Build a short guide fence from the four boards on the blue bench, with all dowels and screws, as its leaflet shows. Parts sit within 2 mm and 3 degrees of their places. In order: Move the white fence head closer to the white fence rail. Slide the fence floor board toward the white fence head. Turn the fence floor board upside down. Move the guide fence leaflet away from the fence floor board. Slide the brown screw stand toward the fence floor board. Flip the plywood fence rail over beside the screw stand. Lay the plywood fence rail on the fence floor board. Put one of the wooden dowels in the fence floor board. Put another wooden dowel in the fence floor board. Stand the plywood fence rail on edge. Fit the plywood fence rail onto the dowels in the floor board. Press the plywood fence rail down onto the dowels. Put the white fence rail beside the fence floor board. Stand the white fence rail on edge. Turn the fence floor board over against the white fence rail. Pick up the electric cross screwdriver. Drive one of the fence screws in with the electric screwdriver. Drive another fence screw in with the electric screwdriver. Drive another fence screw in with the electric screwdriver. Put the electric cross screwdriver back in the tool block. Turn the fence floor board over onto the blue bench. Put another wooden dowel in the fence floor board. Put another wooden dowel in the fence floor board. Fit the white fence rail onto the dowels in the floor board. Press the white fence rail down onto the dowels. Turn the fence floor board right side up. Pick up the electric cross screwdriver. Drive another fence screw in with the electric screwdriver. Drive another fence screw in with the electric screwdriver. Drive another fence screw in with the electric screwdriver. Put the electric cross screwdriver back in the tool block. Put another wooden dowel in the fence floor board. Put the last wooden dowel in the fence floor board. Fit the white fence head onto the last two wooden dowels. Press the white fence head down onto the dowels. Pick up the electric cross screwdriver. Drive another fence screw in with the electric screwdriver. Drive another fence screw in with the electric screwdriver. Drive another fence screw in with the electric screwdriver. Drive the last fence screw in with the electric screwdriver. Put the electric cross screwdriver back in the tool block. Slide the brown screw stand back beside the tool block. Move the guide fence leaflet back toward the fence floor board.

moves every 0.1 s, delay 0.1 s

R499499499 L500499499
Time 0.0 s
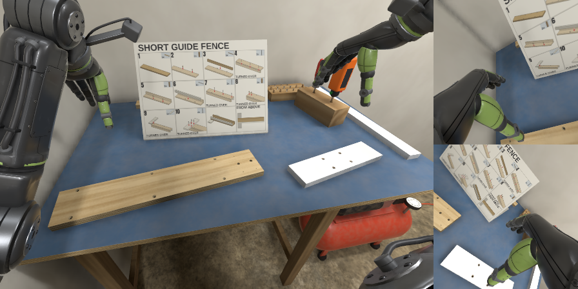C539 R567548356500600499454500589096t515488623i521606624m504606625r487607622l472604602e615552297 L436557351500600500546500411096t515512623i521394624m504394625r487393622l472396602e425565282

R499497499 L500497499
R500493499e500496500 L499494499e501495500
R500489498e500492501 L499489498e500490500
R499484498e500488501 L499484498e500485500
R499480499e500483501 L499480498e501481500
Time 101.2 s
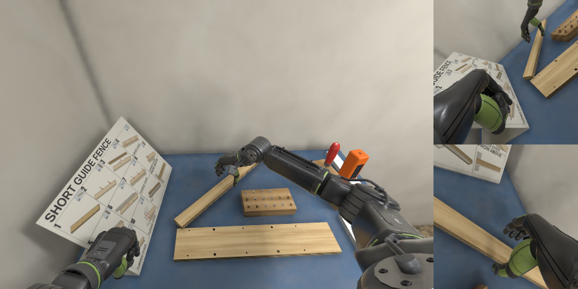C539 R508650382500600500426500568062t515508624i521585626m504585625r487586622l472588609e582598315 L450628303504597526487526404000t521456580i517452624m506456575r490460567l478462560e431634210

hold
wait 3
R500498498
R500497498
hold
R499498499
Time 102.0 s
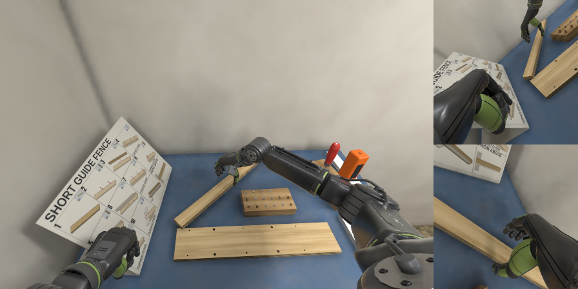C539 R509650382500600500426500568062t515508624i521585626m504585625r487586622l472588609e582598315 L450628304504597526487526404000t521456580i517452624m506456575r490460567l478462560e431634210

hold
hold
R500503499
R500510499
R500514499
R500512499
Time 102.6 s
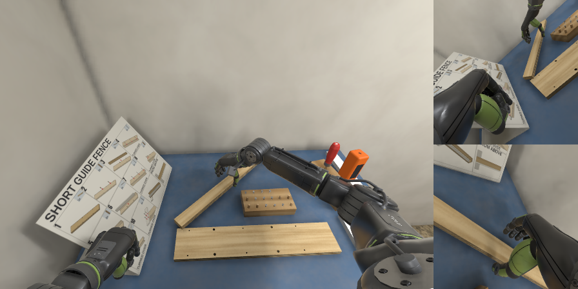C539 R509651382500600500426500568062t515508624i521585626m504585625r487586622l472588609e581599315 L450628304504597526487526404000t521456580i517452624m506456575r490460567l478462560e431634210

R500509499
R499508499
R499505499
hold
R500499499
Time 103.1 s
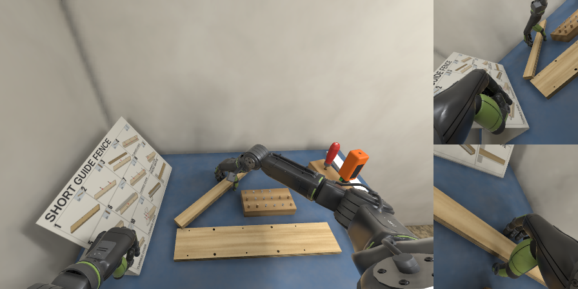C539 R508658382500600500426500568062t515508624i521585626m504585625r487586622l472588609e580601314 L450628304504597526487526404000t521456580i517452624m506456575r490460567l478462560e431634210

hold
Rt500502500i500499500m500499500r500499500l500499500
Rt500506500i500496500m500495500r500495500l500494500
hold
Rt500505500i500496500m500495500r500495500l500495500
Rt500504500i500495500m500495500r500495500l500495500
Rt500504500i500495500m500495500r500495500l500495500
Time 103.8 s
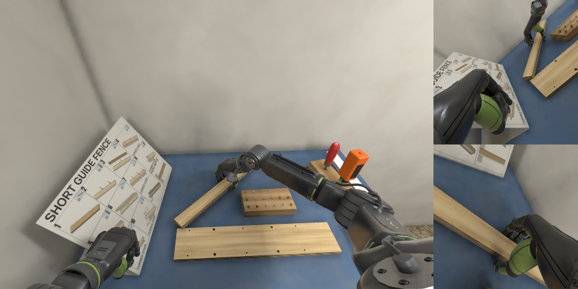C539 R509658382500600500426500568053t515513624i521582626m504580625r487581622l472582609e580601314 L450628304504597526487526404000t521456580i517452624m506456575r490460567l478462560e431634210

Rt500504500i500495500m500495500r500495500l500495500
Rt500504500i500494500m500495500r500495500l500495500
Rt500504500i500494500m500495500r500495500l500495500
Rt500504500i500494500m500495500r500495500l500495500
Rt500504500i500494500m500495500r500495500l500495500
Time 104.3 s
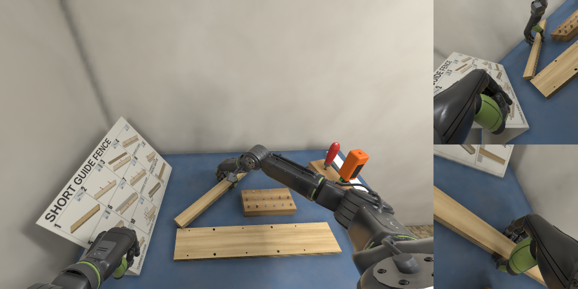C539 R509658382500600500426500568039t515519624i521573626m504573625r487574622l472574609e580601314 L450628304504597526487526404000t521456580i517452624m506456575r490460567l478462560e431634210

Rt501512498i500493499m501496499r500494500l500495500
Rt503536488i499482494m501491496r500495499
Rt507554472i499472488m501486494r501492498
Rt508557467i499469486m500484493r501490497
Rt508557467i499467486m500482493r501490497l500498500
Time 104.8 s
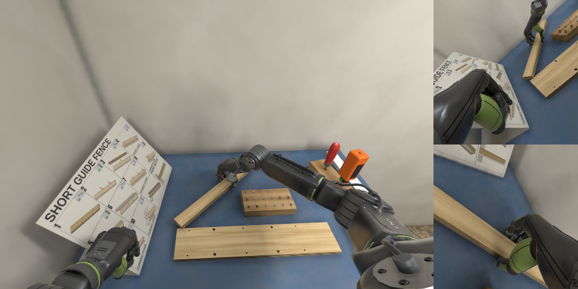C539 R509658382500600500426500567033t515522624i521570625m504570625r488571622l472568609e580601314 L450628304504597526487526404000t521456580i517452624m506456575r490460567l478462560e431634210

R500498499500500500500i499466486m501481493
Rm501481493
hold
hold
R499496499
R500493499
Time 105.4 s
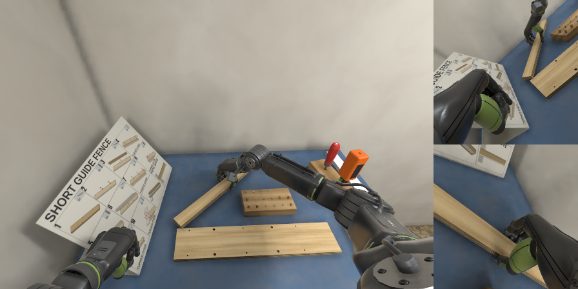C539 R509658382500600500426500567033t516522624i521570625m504570625r488570622l472566609e580601314 L450628304504597526487526404000t521456580i517452624m506456575r490460567l478462560e431634210

R500482498
R502469496502500499500
R504462491503498499500
R508464483502494499500
R511474477501489499500
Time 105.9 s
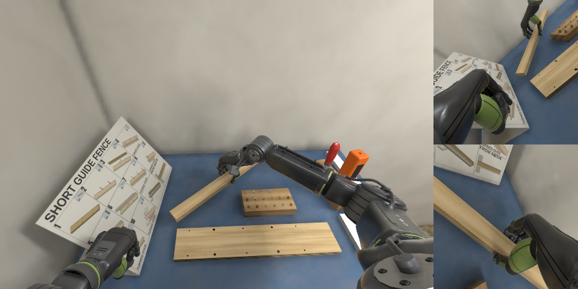C539 R510646380501600503425499566033t519523624i521571625m504570625r488568621l472566609e584597314 L450628303504597526487526404000t521456580i517452624m506456575r490460567l478462560e431634210

R513486473501484499500t503555467i499465485
R513494470500482500500
R513496470499481500500
R513497469499481500500
R514497469500481500500t502555467
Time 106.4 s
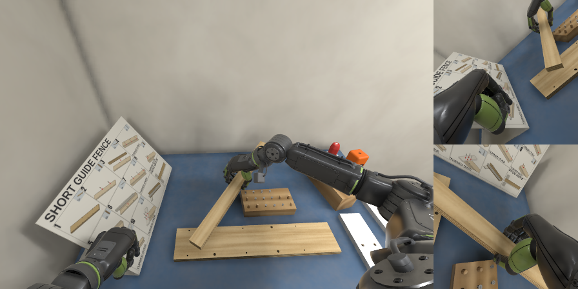C539 R517640366501600504408499540033t519523624i522571625m504570625r488568621l472566609e597588309 L450628304504597526487526404000t521456580i517452624m506456575r490460567l478462560e431634210

R512498471500481500500
R510498475499480500500
R508498477499480500500
R507498479500481500500
R506499480500481500500
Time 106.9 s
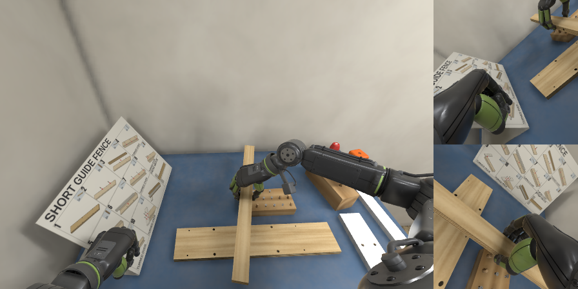C539 R523640352499600504400499505033t517523624i522571625m504570625r488569621l472566609e605581305 L450628304504597526487526404000t521456580i517452624m506456575r490460567l478462560e431634210

R507498480500481499500t502555467
R507499479499481499500
R506499479499482500500
R505499479500482500500
R505498479500481500500
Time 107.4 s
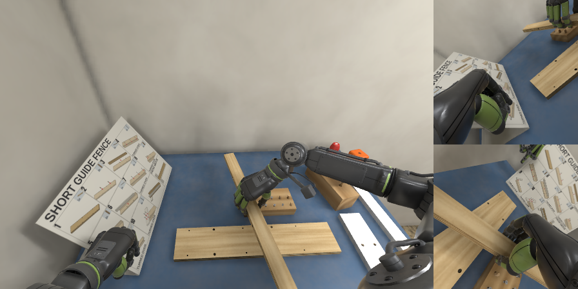C539 R527640342498600504405499470033t514523624i522570625m504570625r488571622l472566609e606580304 L450628304504597526487526404000t521456580i517452624m506456575r490460567l478462560e431634210

R504499479500481499500
R504500479500481499500i498466486l501496499
R503500479500481500500
R502500479499481500500
R502501479499481499500t506555468l500500501
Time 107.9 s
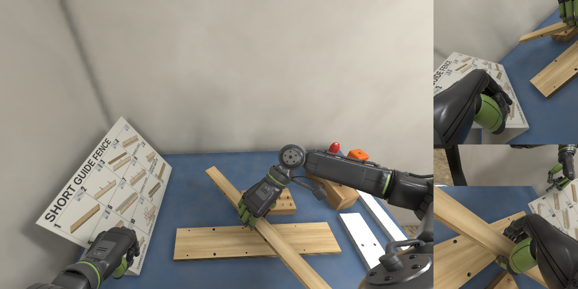C539 R529640331497600503422499438033t514523624i521570625m504570625r488571622l473563608e606580304 L450628304504597526487526404000t521456580i517452624m506456575r490460567l478462560e431634210

R502501479500482500500
R502501479500482500500t507555468l500502501e497501503
R502501478500481499500
R502501479500481500500
R501502480500481500500
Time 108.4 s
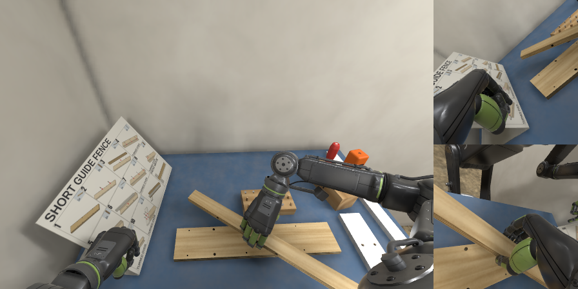C539 R530642320496600502448499414033t514523624i521570625m504570625r488571622l473564609e605582305 L450628304504597526487526404000t521456580i517452624m506456575r490460567l478462560e431634210

R501504480500481500500
R501504480500481500500
R501505480500482499500
R500506481500482499500
R500507482500481500500
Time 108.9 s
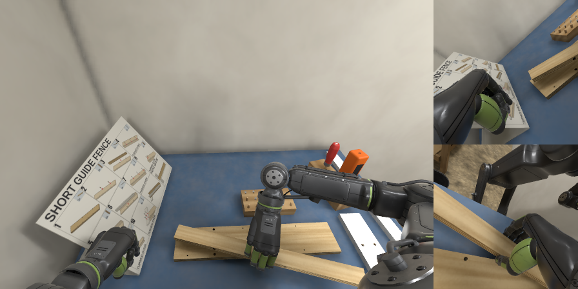C539 R531645310496600500481500402033t514523624i521570625m504570625r488571622l473564609e602586306 L450628304504597526487526404000t521456580i517452624m506456575r490460567l478462560e431634210

R500508482500481500500
R500512485500485500500
R500518490500492500500
R500520494500497499500
R500516497
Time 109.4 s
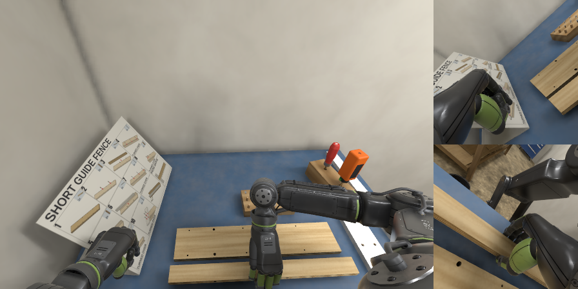C539 R532653302496600499507499400033t514523624i521570625m504570625r488571622l473564609e598593306 L450628304504597526487526404000t521456580i517452624m506456575r490460567l478462560e431634210

R500509499500500500500
hold
hold
R499499499
R499502500499500500500
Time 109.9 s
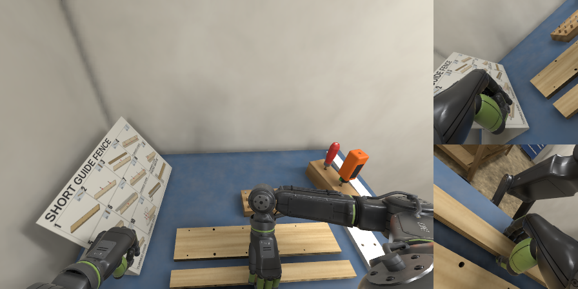C539 R532657302496600499507499400033t514523624i521570625m504570625r488571622l473564609e597595306 L450628304504597526487526404000t521456580i517452624m506456575r490460567l478462560e431634210

R500505501498500501500t508555468l499501500
R500505501498500501500
R499504500
hold
Rt504546479i499473491m501486495r501493498
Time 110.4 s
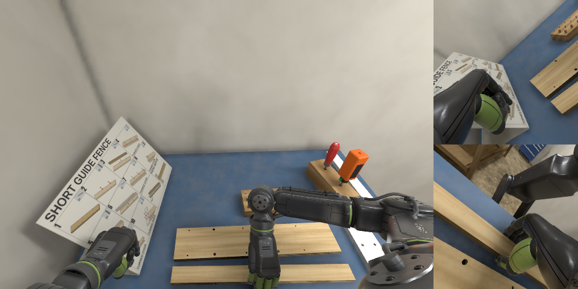C539 R532659303495600497507497400033t516523624i521570625m504570625r488570622l472565609e596596305 L450628304504597526487526404000t521456580i517452624m506456575r490460567l478462560e431634210

R500501499t500517496i500491498m500495499r500498499
Rt500499500i500501500m500501500r500501500l500501500
Rt500497500i500503500m500503500r500503500l500503500
Rt500495500i500504500m500505500r500505500l500506500
Rt499485499i500513499m500513499r500514499l499517500
Rt499485500i500514499r500511500l500516500
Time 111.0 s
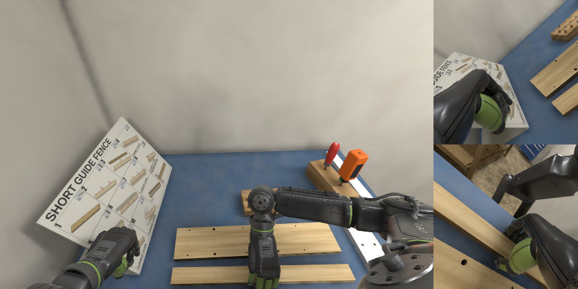C539 R532659303495600497507497400039t516521624i521575626m504575626r488575622l472569609e596596306 L450628304504597526487526404000t521456580i517452624m506456575r490460567l478462560e431634210

Rt499486500m500505499r500505500
R500500499t499491500i500499500m500499500
R499492499t499494500i500495500l501501500
R499482500t499496501
R499467500m500499500
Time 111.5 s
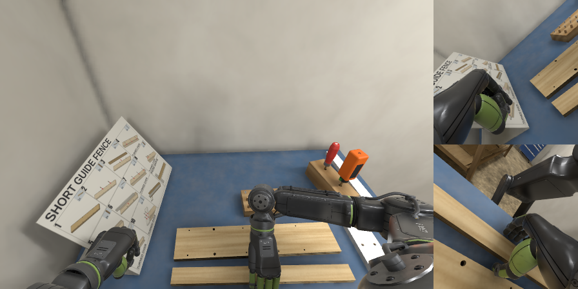C539 R532657303495600497507497400061t514507624i521583625m504582625r488582622l472584609e596595306 L450628304504597526487526404000t521456580i517452624m506456575r490460567l478462560e431634210

R500457499t500503501
R500458498t501506500
R500464498t501506500
R500479498500503499500
R499493499499509499500
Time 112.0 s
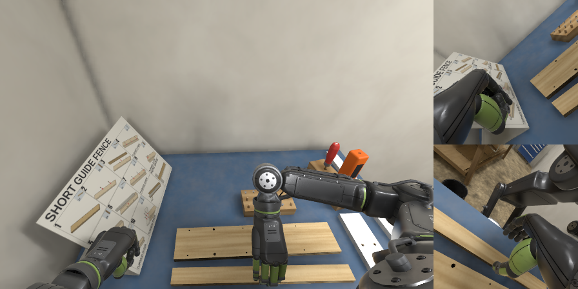C539 R532638303495600497507497400056t515511624i521582625m504581625r488582622l473584609e599588308 L450628304504597526487526404000t521456580i517452624m506456575r490460567l478462560e431634210

R499499499499519499500t500501500
R500499499499530499500
R500499498498540499500
R500499498498546499500
R499499498499550499500
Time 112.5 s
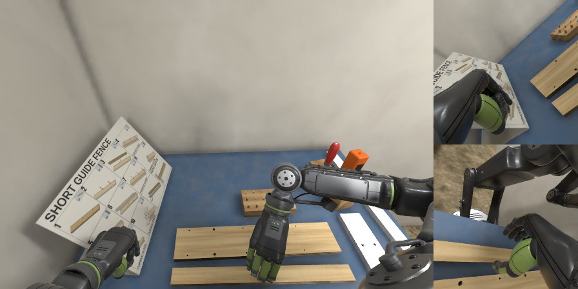C539 R532638303496600496456495410055t515512624i521582625m504581625r488582622l473584609e607579303 L450628304504597526487526404000t521456580i517452624m506456575r490460567l478462560e431634210

R499499499499551499500
R499499499499547499500
R499499499499541500500
R499499499499531500500
R499499499499521500500e499483497
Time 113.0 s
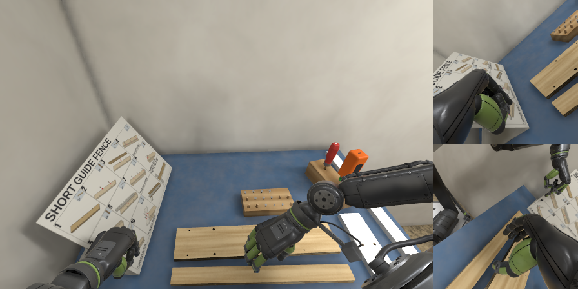C539 R532638303496600496404496474055t515512624i521582625m504581625r488582622l473584609e615549297 L449628304504597526487526404000t521456580i517452624m506456575r490460567l478462560e430634210

R499499499500511500500
hold
hold
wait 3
R499500499
hold
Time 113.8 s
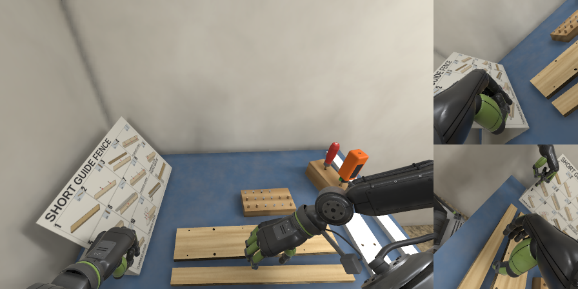C539 R532638303496600497401496487055t515512624i521582625m504581625r488582622l473584609e615544296 L450628304504597526487526404000t521456580i517452624m506456575r490460567l478462560e431634210

hold
hold
B500500497
B500500487
R499499499 B500500473
B500500459
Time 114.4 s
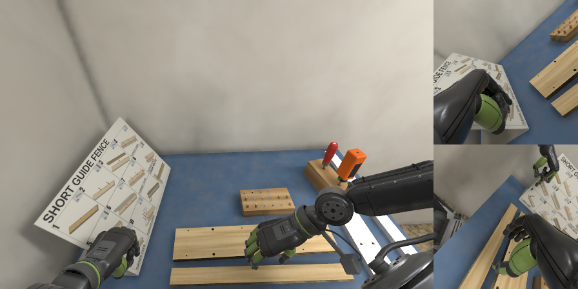C539 R532638303496600497401496487055t515512624i521582625m504581625r488582622l473584609e615544296 L450628304504597526487526404000t521456580i517452624m506456575r490460567l478462560e431634210

B500500448
B500500438
B500500431
B500500427
B500500426
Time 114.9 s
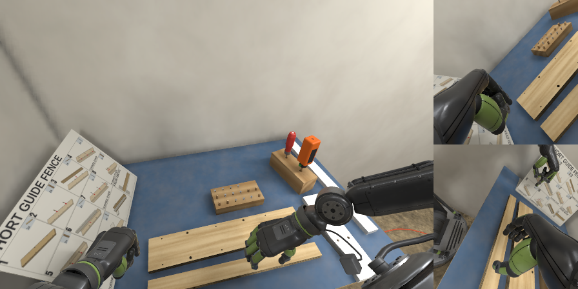C539 R532638303496600497401496487055t515512624i521582625m504581625r488582622l473584609e615544296 L450628304504597526487526404000t521456580i517452624m506456575r490460567l478462560e430634210

B500500427
B500500432
B500500439
B500500449
B500500460
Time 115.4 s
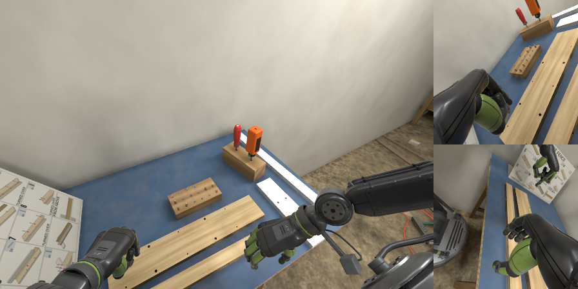C539 R532638303496600497401495487055t515512624i521582625m504581625r488582622l473584609e614544296 L449628304503597526487526404000t521456580i517452624m506456575r490460567l478462560e430634210

B500500473
B500500488
hold
hold
Lt500499501i500498501 B500500500
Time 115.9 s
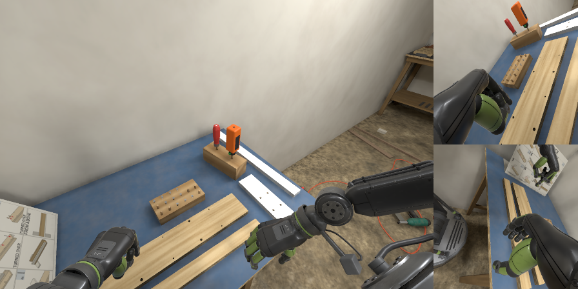C539 R532638303496600497401496487055t515512624i521582625m504581625r488582622l473584609e614544296 L449628304503597526487526404000t521456580i517452624m506456575r490460567l478462560e430634210

Lt499499511i498486503
Lt497513534i497466504
Lt494540542i497454501l500499500
Lt495552531i499455497l501499500
Lt497542512i500472496
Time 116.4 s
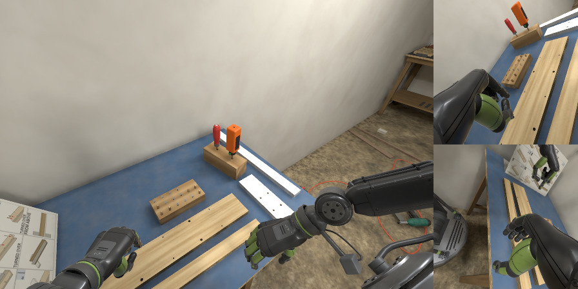C539 R532638303496600497401496487055t515512624i521582625m504581625r488582622l473584609e615544296 L450628304503597526487526404011t518467612i515426629m506456575r490460567l478462560e430634210

Lt500522500
Lt500510498i500491497
hold
hold
L501501511498503501500t499487501i500508500
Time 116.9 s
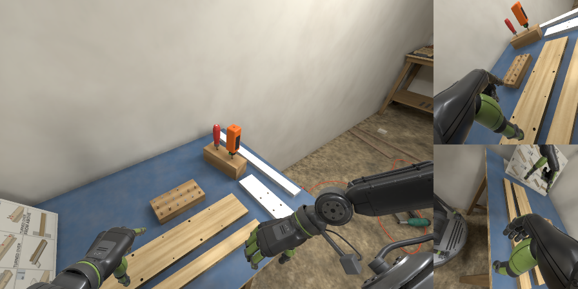C539 R532638303496600497401496487055t515512624i521582625m504581625r488582622l473584609e615544296 L450628304503597526487526404069t515511623i515398625m506456575r490460567l479461560e430634210

L502504524496507501500t500484500i500511501e484493531
L503506536494510502500t500484497i500510500e476487543
L503508542492511503500t500489491i500510491e474481550
L504508545492512503500t501488484i500510487e476475553
L504508545492513502500t501491486i501511483e476469552
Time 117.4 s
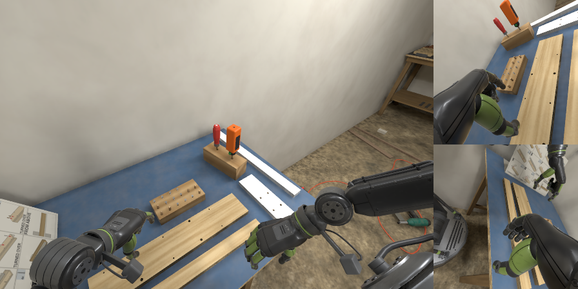C539 R532638303496600497401496487055t515512624i521582625m504581625r488582622l473584609e615544296 L451631318503599516474517405044t515493621i515412624m506456575r490460567l479461560e422628227

L504508545492513502500t501489491i502509489e477463551
L504510544493512502500t501489496i502510494e483460548
L503518537495508502500t501490499i501510499e497472536
L502526528497505501500t501491499i501511500
L502528517499503500500i500505500
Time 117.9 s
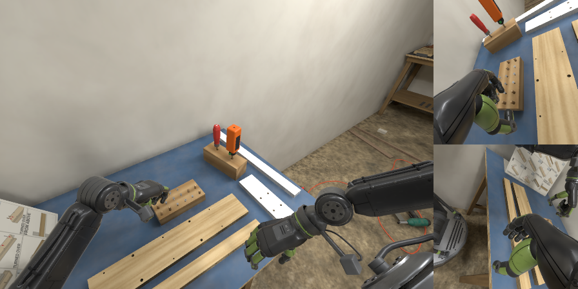C539 R532638303496600497401496487055t515512624i521582625m504581625r488582622l473584609e615544296 L453637341500600501454501411019t517476607i517429608m506456575r490460567l479461560e413611252

L501522509t500496500i500504500
L500513502t499503499i501505498m500500499r500500499l500500499
Lt500493496i503515493m500500497r500500497l500500498
Lt500499500i500501500m500501500r500500499l500500499
Lm500500501r500500501
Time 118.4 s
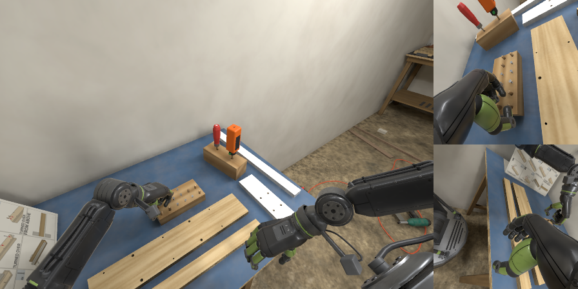C539 R532638303496600497401496487055t515512624i521582625m504581625r488582622l473584609e615544296 L453647346500600500452500413008t517472605i519440606m506456573r490460566l479461559e417611255

L499500500l500500501
L496504501
L494508502
L495509501
L498509499
